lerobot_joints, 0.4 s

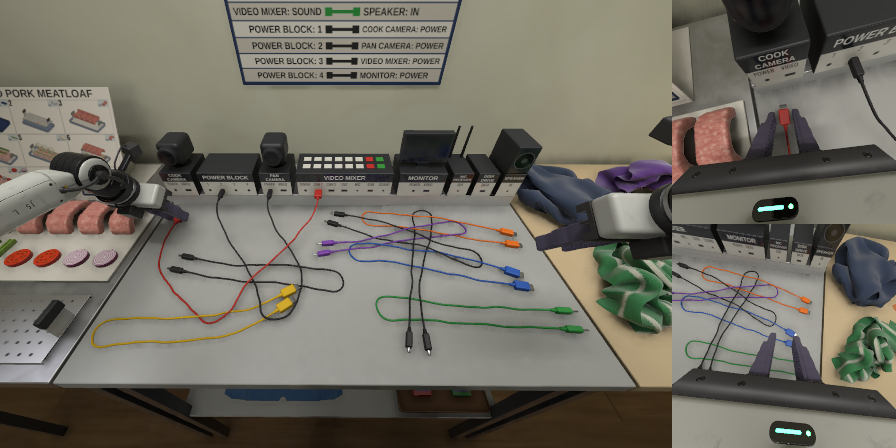R joints 25 72 -9 129 -113 91 40, 450 -360 169, 50 0 -87, -1 -100 0, 30. L joints 68 54 -75 64 -103 52 6, 661 438 19, 50 -4 -87, -8 -100 0, 31. Torso joints 393. Base. Head 1 45. Camera 151 2 505, 71 1 -71, 2 -100 0
{"right_j1.pos": 24.6, "right_j2.pos": 72.3, "right_j3.pos": -8.9, "right_j4.pos": 129.1, "right_j5.pos": -112.8, "right_j6.pos": 90.5, "right_j7.pos": 39.9, "right_grip.pos": 24, "left_j1.pos": 68.0, "left_j2.pos": 53.7, "left_j3.pos": -74.5, "left_j4.pos": 64.3, "left_j5.pos": -103.4, "left_j6.pos": 52.3, "left_j7.pos": 6.0, "left_grip.pos": 24, "t1.pos": 393.1, "forward.pos": 0.0, "left.pos": 0.0, "turn_left.pos": 0.0, "pan.pos": 1.2, "tilt.pos": 44.9}

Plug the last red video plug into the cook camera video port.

{"right_j1.pos": 24.6, "right_j2.pos": 72.3, "right_j3.pos": -8.9, "right_j4.pos": 129.1, "right_j5.pos": -112.8, "right_j6.pos": 90.6, "right_j7.pos": 39.9, "right_grip.pos": 24, "left_j1.pos": 67.9, "left_j2.pos": 53.6, "left_j3.pos": -74.6, "left_j4.pos": 64.1, "left_j5.pos": -103.4, "left_j6.pos": 52.1, "left_j7.pos": 6.0, "left_grip.pos": 0, "t1.pos": 393.1, "forward.pos": 0.2, "left.pos": 0.0, "turn_left.pos": 0.0, "pan.pos": 1.2, "tilt.pos": 44.9}
